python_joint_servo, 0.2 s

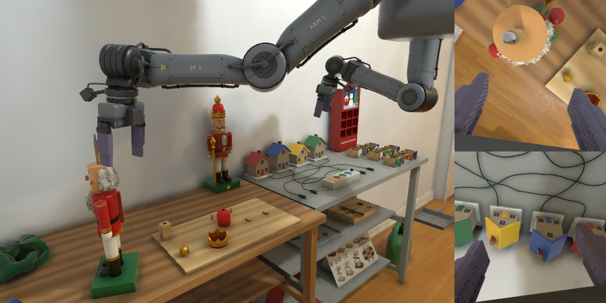R joints -8 -11 20 125 -36 -99 10, 398 -299 308, 27 -8 -96, -4 99 -9, 94. L joints 38 29 18 54 78 -100 84, 479 652 334, 10 7 -99, 23 -97 -5, 86. Torso joints 783. Base. Camera -140 1022 520, 62 -74 -27, -78 -63 -5
right.servo_j([-0.138, -0.187, 0.344, 2.186, -0.633, -1.736, 0.171])
right.gripper.move(0.094)
left.servo_j([0.656, 0.499, 0.310, 0.941, 1.365, -1.737, 1.470])
left.gripper.move(0.086)
torso.move(0.783)
base.move(0.000, 0.000, 0.000)

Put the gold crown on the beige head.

right.servo_j([-0.136, -0.188, 0.344, 2.187, -0.633, -1.738, 0.170])
left.servo_j([0.398, 0.426, 0.336, 1.279, 1.346, -1.771, 1.439])
